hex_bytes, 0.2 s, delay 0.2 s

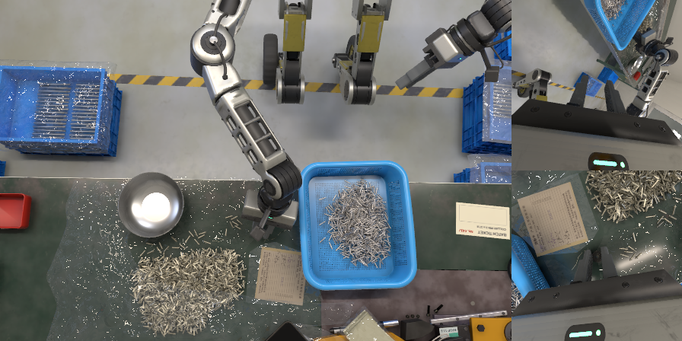R 11 990 55, -19 89 -42, -97 -9 23, 17. L 313 835 355, -62 71 -35, -62 -71 -34, 31. Camera 1022, 0 98 20, 100 0 0

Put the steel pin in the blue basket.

82B80A7A780581A805ABC800800800800800800B7D
